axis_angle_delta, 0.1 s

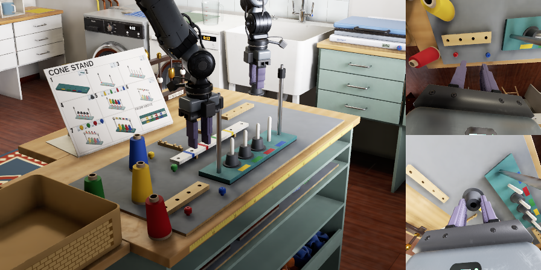R 331 -217 181, 1 0 -100, -86 51 -1, 34. L 182 319 185, 0 0 -100, -25 -97 0, 33. Base. Camera -615 1397 742, 55 -75 -37, -81 -59 -1

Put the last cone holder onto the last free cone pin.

right position: -3.3 3.7 1.6; rotation: 0.42 0.90 0.13 0.1; gripper: 3.1
left position: 0.0 0.0 0.0
base: 0.0 0.0 0.0
